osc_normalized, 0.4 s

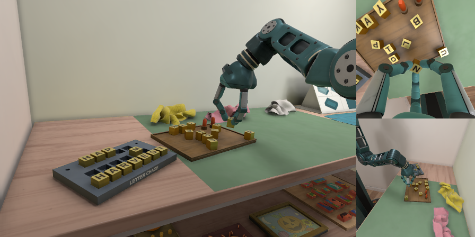R 417 -159 87, 8 -4 -100, -90 -43 -6, 20, tips 0 -16 151, 17 10 152, -17 10 152. Camera 109 419 248, 64 -72 -26, -73 -68 6

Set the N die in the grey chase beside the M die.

[0.038, 0.099, 0.036, -0.072, -0.057, 0.458, 0.92, 0.000, 0.000, 0.000, 0.000, 0.006, 0.000, 0.000, 0.006, 0.000]
